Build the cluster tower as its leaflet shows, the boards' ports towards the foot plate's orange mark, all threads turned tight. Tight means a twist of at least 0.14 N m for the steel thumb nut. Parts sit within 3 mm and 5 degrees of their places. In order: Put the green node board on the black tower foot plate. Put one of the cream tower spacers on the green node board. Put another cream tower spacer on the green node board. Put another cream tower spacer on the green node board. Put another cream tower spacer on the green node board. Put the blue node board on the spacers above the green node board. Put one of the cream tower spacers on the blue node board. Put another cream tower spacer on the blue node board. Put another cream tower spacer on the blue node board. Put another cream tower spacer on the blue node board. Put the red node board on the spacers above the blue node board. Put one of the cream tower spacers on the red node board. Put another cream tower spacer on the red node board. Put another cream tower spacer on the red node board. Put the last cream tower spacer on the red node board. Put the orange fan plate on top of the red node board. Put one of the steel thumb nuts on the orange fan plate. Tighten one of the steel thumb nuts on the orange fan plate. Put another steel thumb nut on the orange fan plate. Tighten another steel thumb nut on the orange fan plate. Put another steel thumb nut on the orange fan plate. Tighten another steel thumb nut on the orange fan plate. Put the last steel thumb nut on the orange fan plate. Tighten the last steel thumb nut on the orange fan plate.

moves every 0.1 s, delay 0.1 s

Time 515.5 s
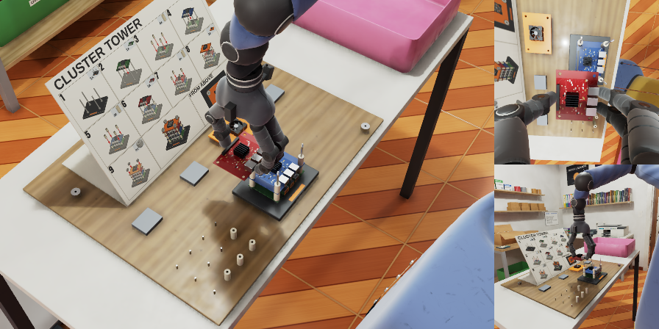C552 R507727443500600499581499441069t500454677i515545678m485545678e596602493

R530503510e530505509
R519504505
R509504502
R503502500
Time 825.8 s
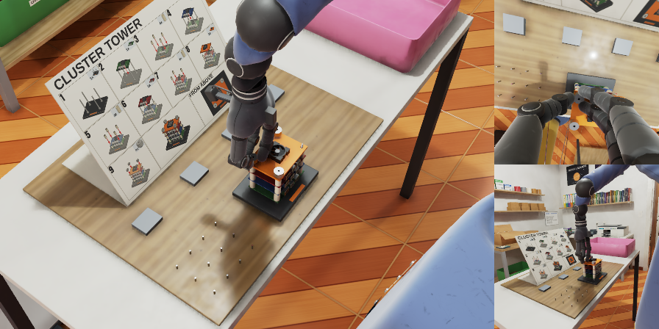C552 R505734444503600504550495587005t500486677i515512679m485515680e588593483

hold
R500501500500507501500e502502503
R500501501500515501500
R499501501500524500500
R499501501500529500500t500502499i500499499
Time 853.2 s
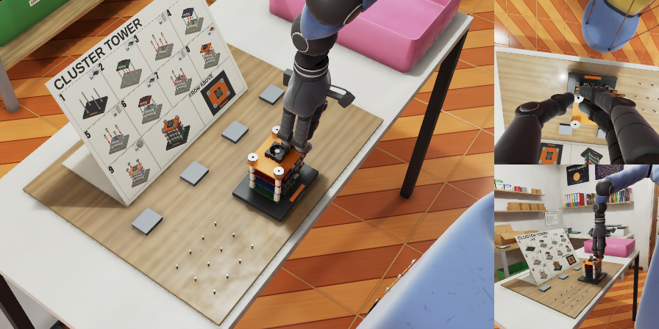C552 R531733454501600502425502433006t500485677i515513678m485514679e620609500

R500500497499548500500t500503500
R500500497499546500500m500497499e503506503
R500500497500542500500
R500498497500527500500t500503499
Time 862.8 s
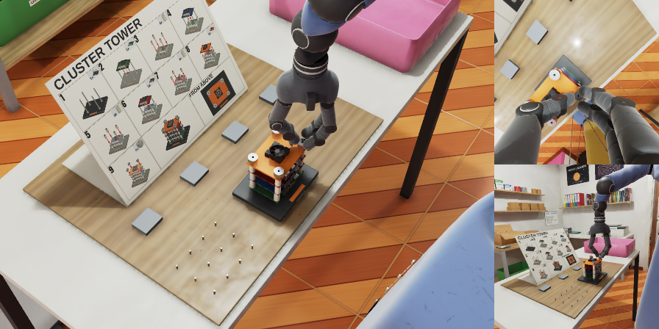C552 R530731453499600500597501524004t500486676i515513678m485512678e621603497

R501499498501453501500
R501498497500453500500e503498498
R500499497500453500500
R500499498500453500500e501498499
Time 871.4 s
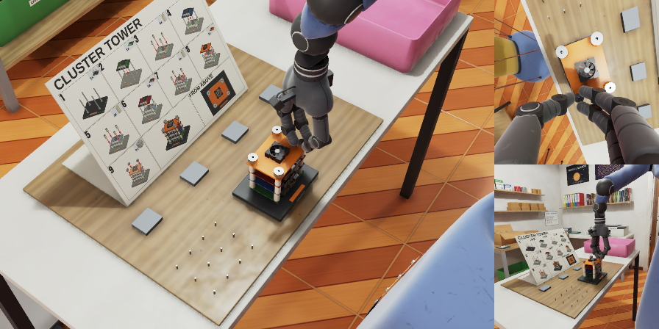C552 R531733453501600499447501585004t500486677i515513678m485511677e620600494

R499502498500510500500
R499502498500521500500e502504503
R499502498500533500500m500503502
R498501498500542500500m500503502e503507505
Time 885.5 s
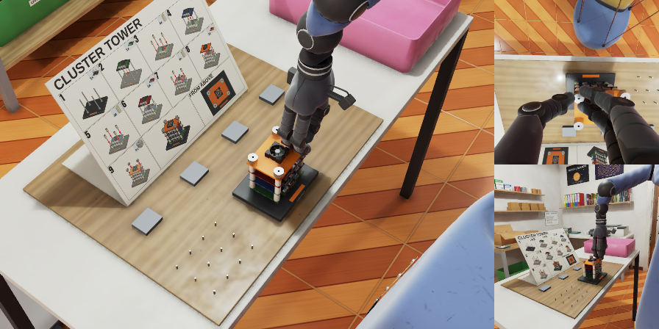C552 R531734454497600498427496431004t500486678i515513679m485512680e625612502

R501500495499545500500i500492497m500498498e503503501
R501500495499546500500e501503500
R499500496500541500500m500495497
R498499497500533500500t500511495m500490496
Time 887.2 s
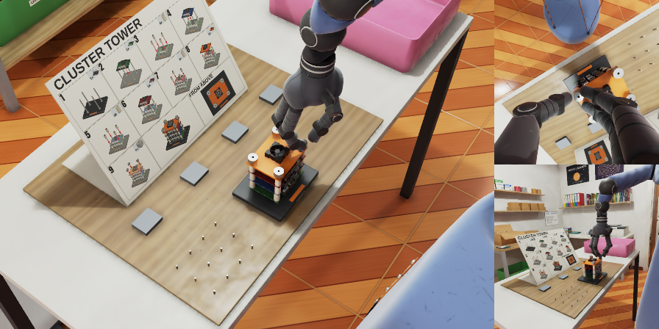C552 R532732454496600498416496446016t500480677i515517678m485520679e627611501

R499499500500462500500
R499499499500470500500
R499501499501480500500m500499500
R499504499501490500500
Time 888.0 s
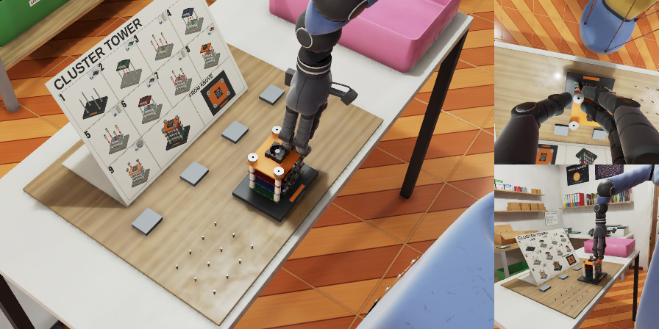C552 R531734454498600497450496413015t500480677i515518678m485517678e625612502

hold
Rm500502501
hold
Rt500508500i500495501m500498501
Rm500495501
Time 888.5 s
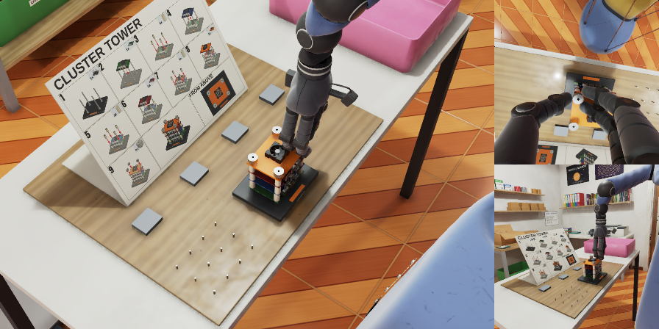C552 R531734454497600497450496413014t500481677i515518678m485516678e625611501

Ri500494500m500495501
Rt500509498i500494499m500495500
Rt500512497i500492498m500493500
Rt500513496i500492498m500492498
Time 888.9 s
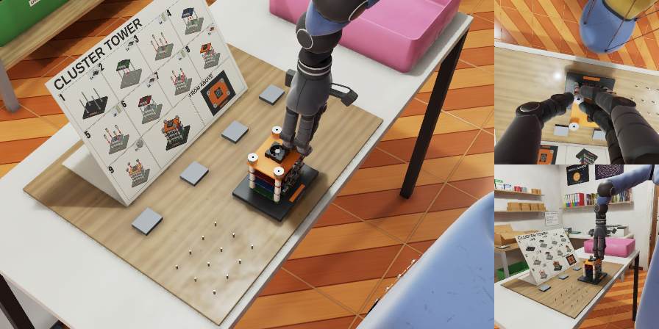C552 R531734454498600497450496413007t500484678i515513679m485515680e625611501

Rt500515495i500491498m500490497
Rt500516493i500490497m500489496
Rt500517492i500489496
Ri500490496
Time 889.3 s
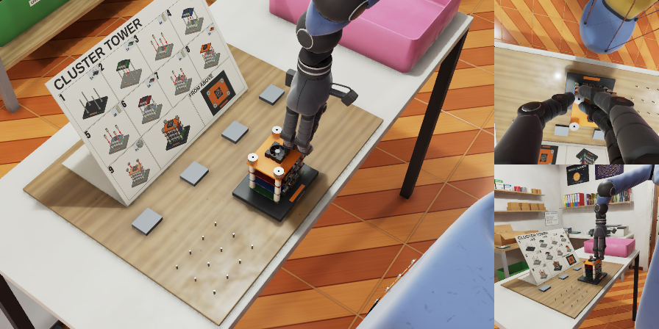C552 R531734454498600497450496413005t500486678i515512679m485514680e625611501

hold
hold
R499500497500510500500
R500500497500522500500
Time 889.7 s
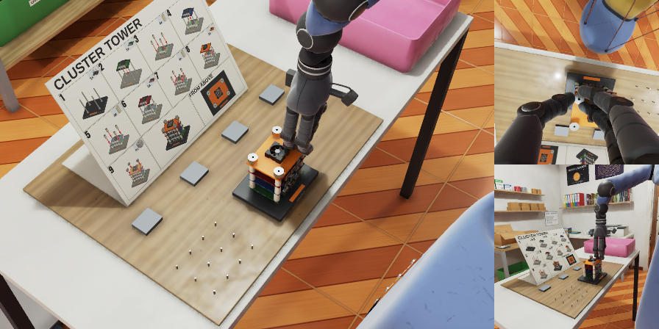C552 R531734454498600497449496414004t500486678i515511679m485514680e625611501

R500500497500534500500e503505502
R500500497500542500500
R499500497499545500500m500491497e501504501
R499500497499546500500
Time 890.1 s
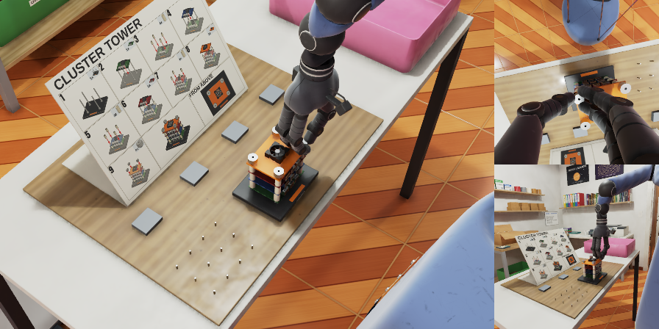C552 R532734454496600499413496451004t500486678i515511679m485514680e626612502

R499500497500541499500
R499500497500533499500i500493497e498502502
R499500498500521500500t500513494
R499500499500510500500m500492497
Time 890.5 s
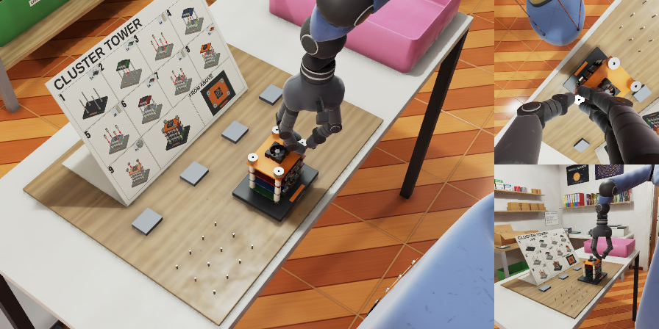C552 R532734453496600501400496503004t500486677i515510679m485515680e625612502

hold
hold
R499498499t500509496i500495498m500494498
R499496499500499500500t500503499i500499500m500498500
R499493500500494500500t500499500i500501500m500501500
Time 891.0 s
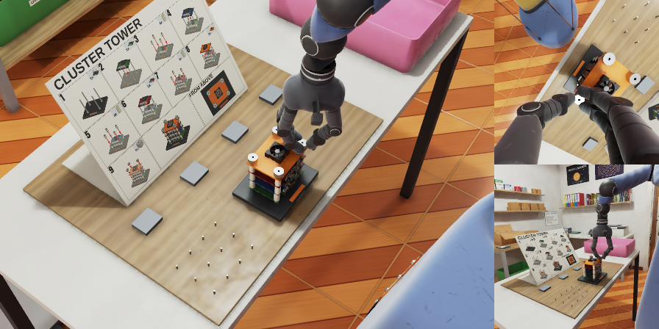C552 R532734453496600501400496507004t500486677i515511679m485516680e625612502

R499491500500486500500t500498500i500502500m500502500
R499492500500475500500t500497499i500503499m500503499e507497498
R500496500500466500500t500496500i500505500m500505500e506498499
R499498500501462500500t500496500i500506500m500503499e505500501
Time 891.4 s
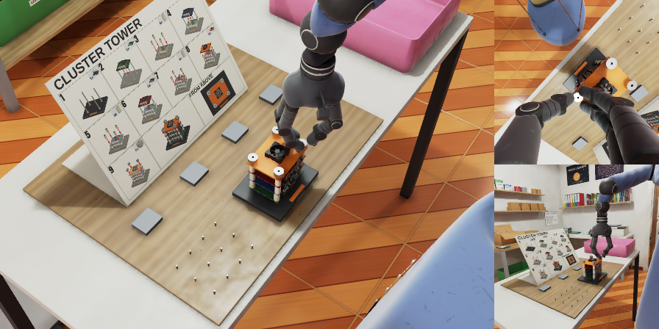C552 R532732454496600499404496472011t500482677i515514679m485519680e626611501

R499499500501460500500m500501499
R499499500500460500500t500499499i500502499m500499498e502501500
R499499500500462500500
R499499499500470500500m500499499
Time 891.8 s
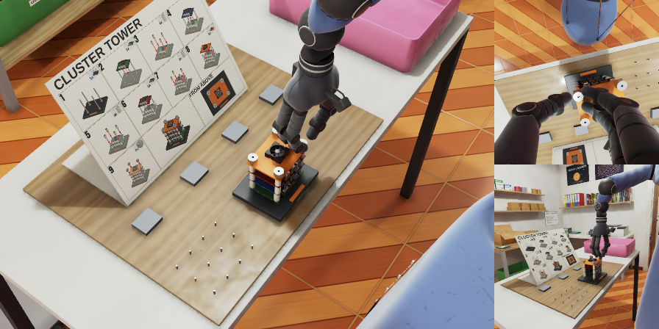C552 R531732454497600497430496429016t500480677i515518678m485519679e626610501

R499501499500480500500m500499500
R499503499500490500500
R499505499e499502501
R500505498
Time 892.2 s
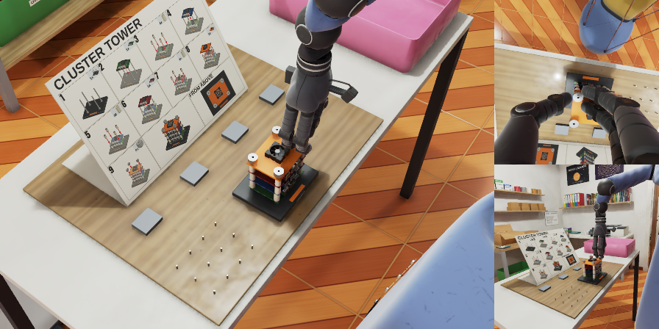C552 R531733454498600496451496413015t500480676i515518678m485518678e625611501

R500503498
hold
hold
Rt500508500i500494500m500498500
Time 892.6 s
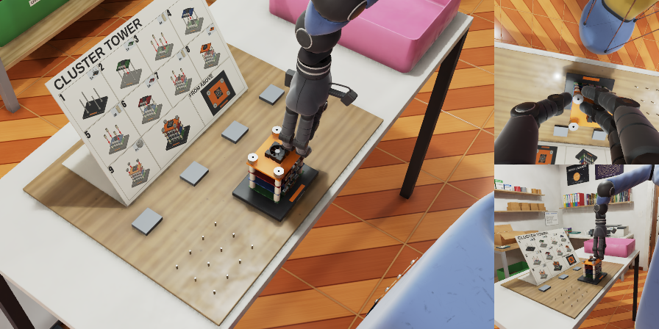C552 R531734454498600496450496413014t500480676i515518678m485516678e625611501

Rm500495501
Rt500507500i500494500m500495501
Rt500509499i500495500m500495501
Rt500510498i500493499m500494500
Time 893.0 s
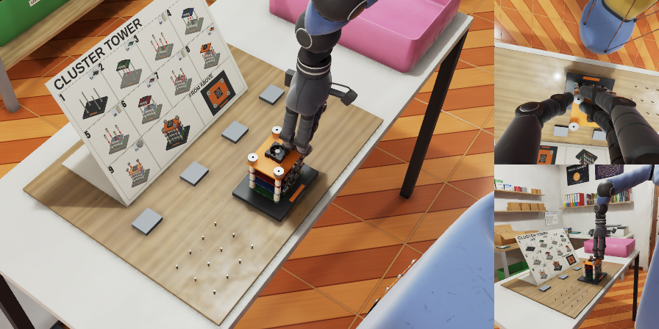C552 R531734454498600496450496413008t500484678i515513679m485515680e625611501

Rt500512497i500493499m500492499
Rt500514495i500491498m500490497
Rt500516493i500490497m500488496
Rt500517492i500490496
Ri500491496
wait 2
R500500497500510500500
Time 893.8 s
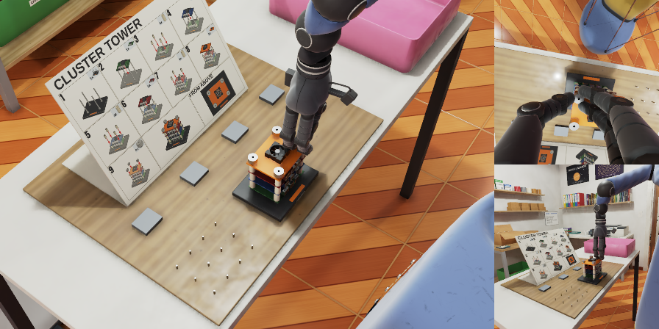C552 R531734454498600496450496413005t500485678i515512679m485514680e625611501

R500500497500520500500
R500500497500524500500
R500500497500523500500m500497498e502502501
R499500497500514500500i500494498
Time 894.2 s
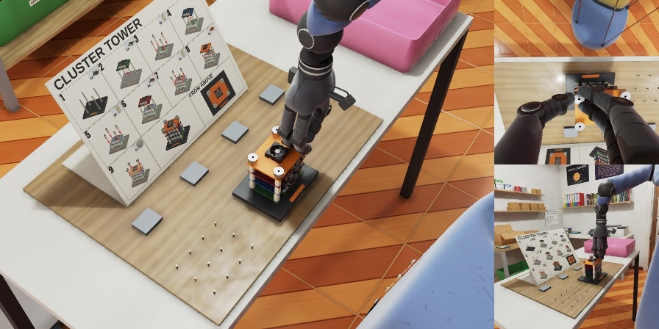C552 R532734454497600497429496430004t500486678i515511679m485514680e626612502

R499500497500505500500t500515494
Rt500512495m500495498
Rt500509496m500494497
R499499498500502500500t500507496
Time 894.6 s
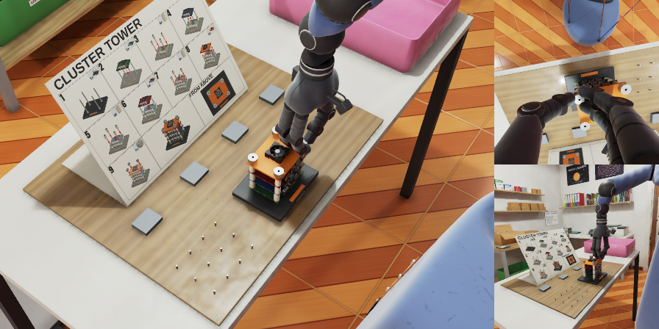C552 R532734454497600497423496436005t500486677i515511679m485515680e626612502

R499499497500511500500
R499500497500521500500
R499499498500525500500
R500499498500524500500e501502500
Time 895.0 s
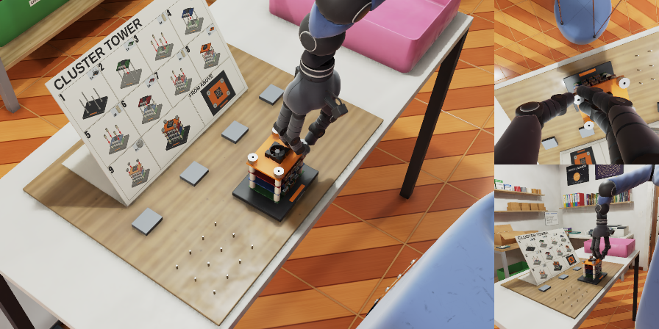C552 R532734454496600498408496460004t500485677i515508678m485516679e626613502

R499499498500516500500
R499499499
hold
hold
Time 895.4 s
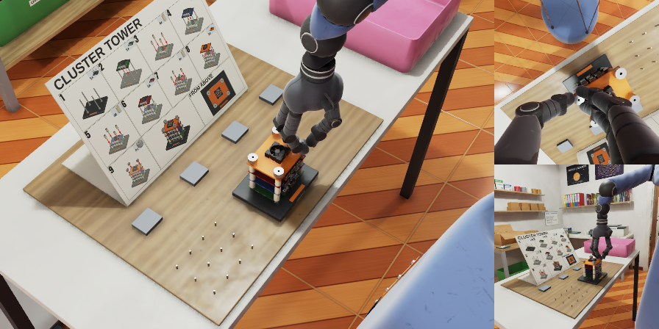C552 R532734453496600499405496469004t500485677i515508678m485516679e626612502

hold
R499499499500511500500
R499499499500522500500
R499499498501527500500e499501501
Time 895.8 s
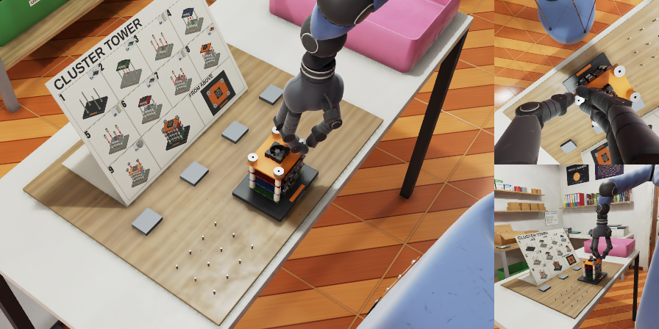C552 R532734453496600499401496484004t500486677i515508678m485516679e626613502

R499499498501525500500
R499499499500516500500t500507497
Rt500506497m500495497
hold
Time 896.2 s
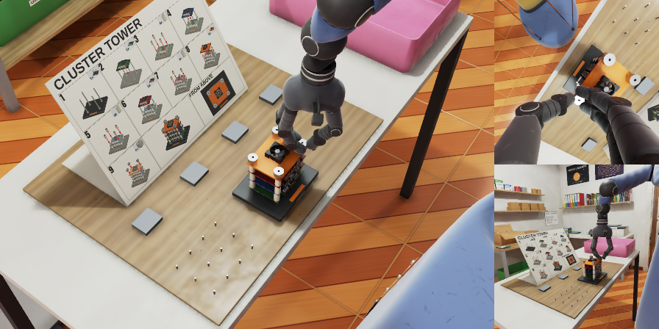C552 R532735453496600500400496507004t500486676i515507678m485517679e625613502

Rt500505498m500495498
Rt500503499i500499500m500496499
R499497500t500501500m500499500
R499494500500500500500t500499500i500501500m500501500
R499492500501494500500t500498500i500502500m500502500
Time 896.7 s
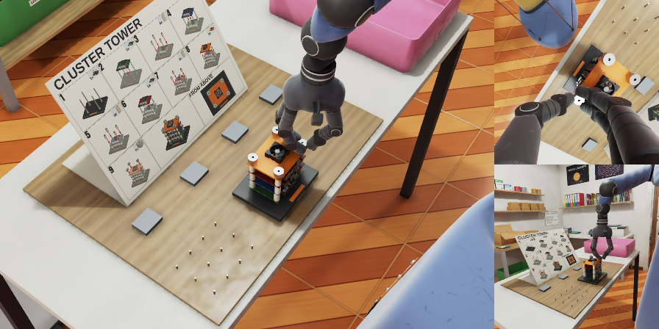C552 R532734453496600500400496507005t500485677i515507678m485517679e625613502

R500491501501486500500t500497500i500504500m500503500e505495497
R500494501500476500500t500497500i500505500m500503500e506497498
R500497500500467500500i500508500m500501500e505500499
R499498500500461500500i500507500m500499499
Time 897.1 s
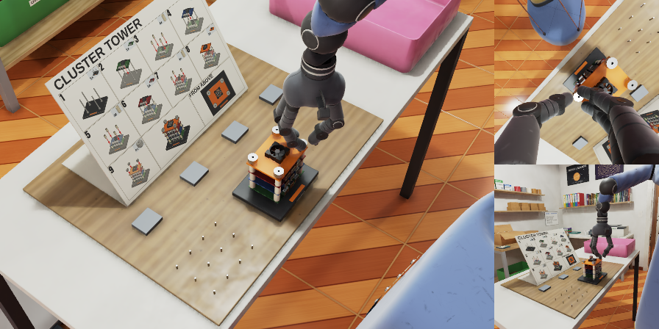C552 R532732454496600499402496480012t500481677i515512678m485520679e627611501

R499498500501459500500m500498499
R499499500501460500500e501500500
R499499499500463500500
R499499499500471500500
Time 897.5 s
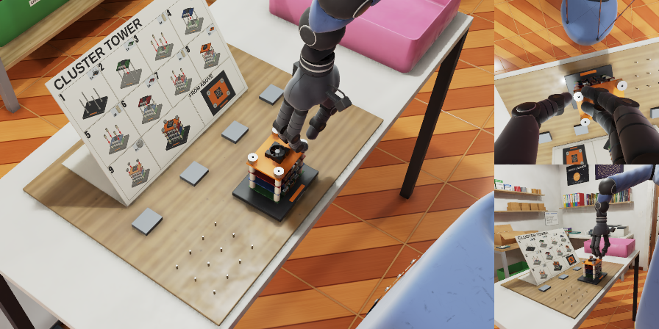C552 R532732454497600498430496429015t500481677i515517678m485519678e626610501

R499501499500480500500e500500500
R499504499500490500500
R499505498
R500504498
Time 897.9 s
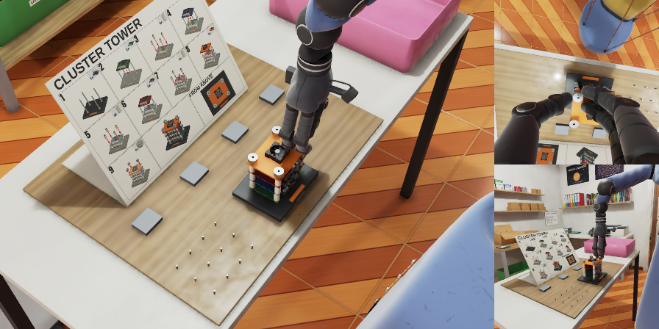C552 R531734454498600496450496413015t500481677i515518678m485519678e625611501

R500502499501500500500
R500501499
hold
R500500498500500500500
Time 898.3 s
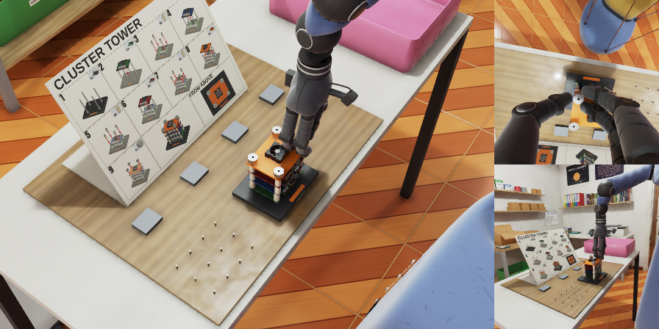C552 R531734454498600497450496413014t500481677i515518678m485517677e625611501

Rm500502501
Rt500507500i500494501m500496501
Rm500495501
Rt500506500i500494500m500495501
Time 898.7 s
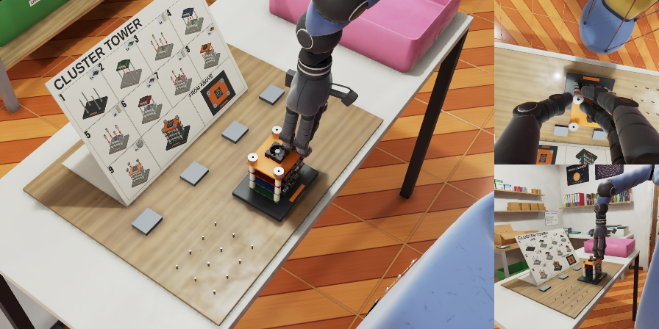C552 R531734454498600497450496413009t500484677i515514679m485515679e625611501

Rt500509499i500495499m500495501
Rt500512497i500493497m500494500
Rt500514495i500490496m500491498
R499500498t500516493i500489495m500488495
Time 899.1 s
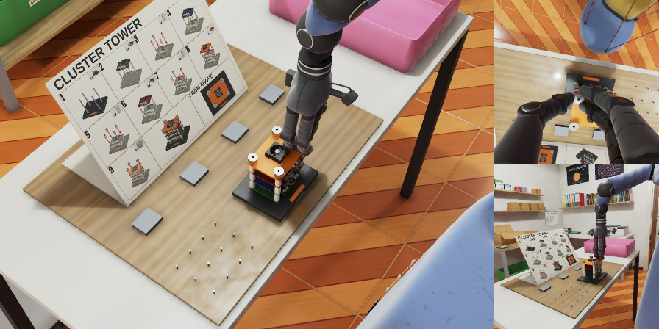C552 R531734454498600497450496413005t500485678i515511678m485515681e625611501

Rt500516492i500489495
Rt500516492
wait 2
R499499498500510500500
R500499498500522500500
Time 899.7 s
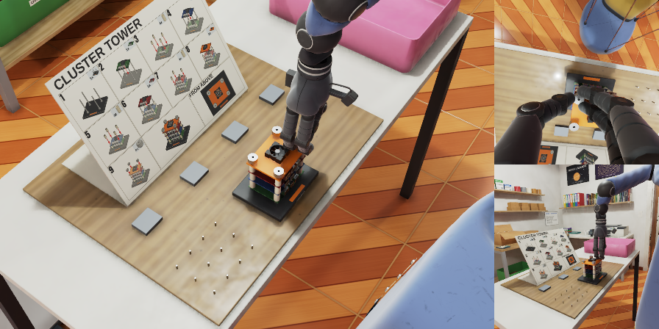C552 R531734454498600497446496416004t500486677i515510677m485514680e625611501

R500500497500534500500e504504502
R500499497500542500500i500503502
R499499497500545500500i500505503e501503502
R499500497500546500500i500506503m500490496
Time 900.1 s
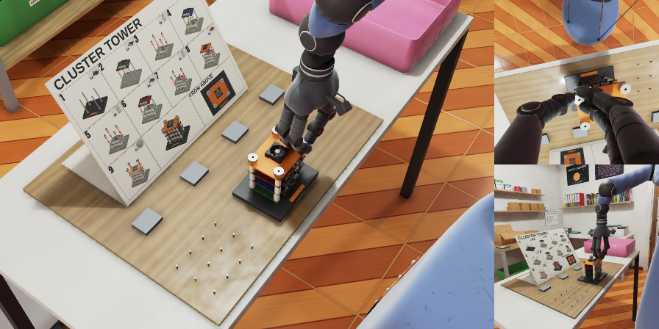C552 R532734454496600499409496458004t500486677i515509678m485517680e626612502

R498500497500542500500i500507503m500488496e499503502
R498500498499534500500i500508502m500486495
R498500498499522500500t500515493
hold
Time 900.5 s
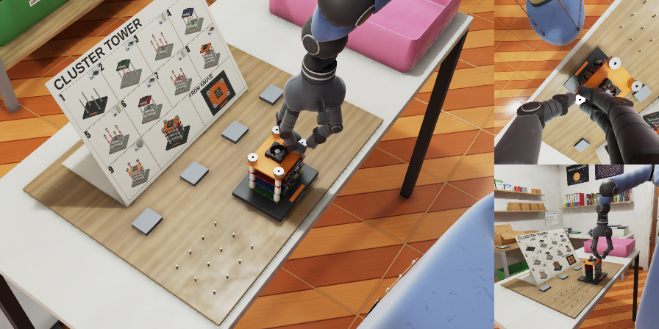C552 R532734453496600500400496503003t500488676i515511679m485517680e625613502

hold
Rt500513494m500487496
R498498499t500506497i500503501m500494498
R497496500501500500500t500499500i500501500m500501500
R497493500501495500500t500498500i500502500m500501500
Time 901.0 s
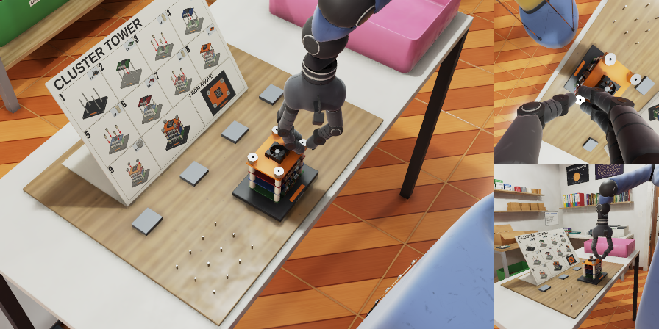C552 R532734453496600500400496506005t500487676i515511678m485518681e625613502

R498491500500487500500t500498500i500504500m500502500e506495498
R499493500500476500500t500498499i500505500m500504499e508497499
R500496500500466500500t500496500i500506500e506500500
R499498500500461500500t500496500i500504500m500501499e505502501
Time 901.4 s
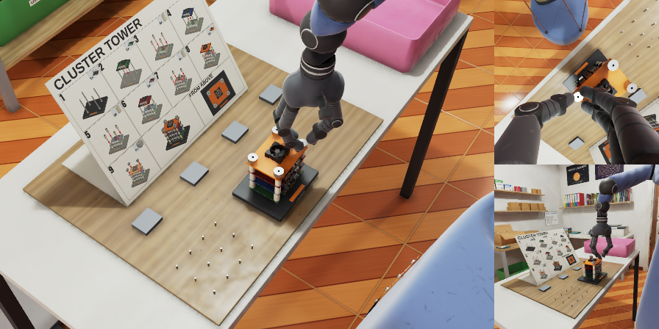C552 R532732454496600499406496466014t500483676i515517678m485521680e626611501

R499498500500460500500m500498499
R499499500501460500500e501501500
R498499500501462500500t500499500m500498499
R498500499500470500500e500500500
